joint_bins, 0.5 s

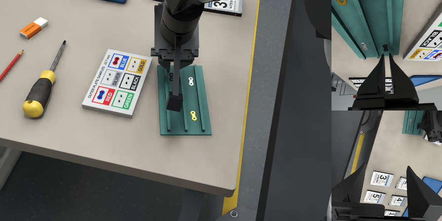R joints 16 -20 115 76 80 87, 244 -171 217, 11 21 -97, 93 32 17, 75. L joints 44 29 104 19 77 -23, 366 -24 30, 17 -48 -86, 94 33 0, 9. Camera 255 495 548, 14 -62 -77, -95 -29 6

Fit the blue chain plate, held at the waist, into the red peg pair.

128 128 128 128 128 128 255 128 130 127 127 125 128 45
